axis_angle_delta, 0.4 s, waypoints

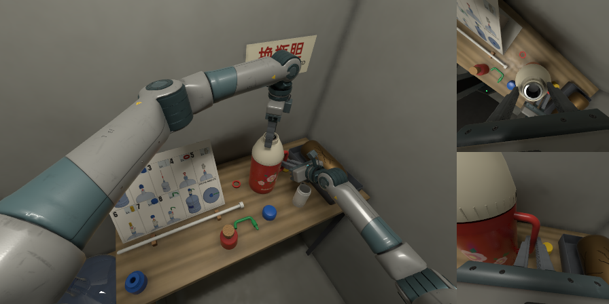R 753 -177 105, 72 46 -52, 53 -85 0, 15. L 699 -85 297, 0 0 -100, 98 -21 0, 76. Base. Camera 138 7 769, 70 8 -71, 12 -99 0

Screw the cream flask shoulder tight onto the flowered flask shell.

right position: 0.0 0.0 -0.1; rotation: -0.34 0.94 0.06 0.2; gripper: 0.0
left position: 0.0 0.0 0.0; rotation: 0.01 0.01 1.00 4.8
base: 0.0 0.0 0.0
